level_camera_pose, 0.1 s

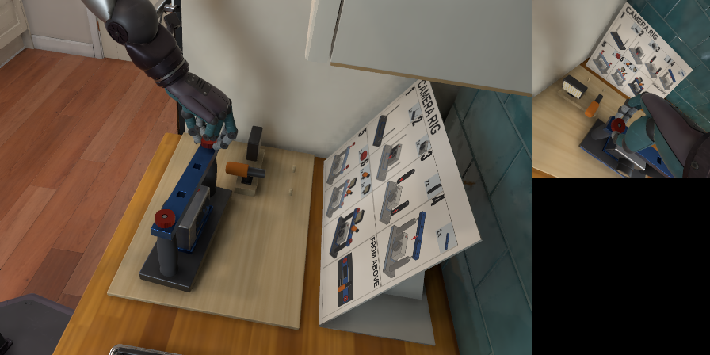R -55 480 611, -1 100 1, 99 1 -14, 21, tips 15 29 124, 23 66 125, 6 65 125, -10 42 56, -22 42 51. Camera 643, 7 68 73, 99 -10 0
R486620403499600501599501486021t500500500i500500500m500500500r500500500l500500500

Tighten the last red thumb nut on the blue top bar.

R486620403500600500590500456006t505518494i499492498m500491496r499500500
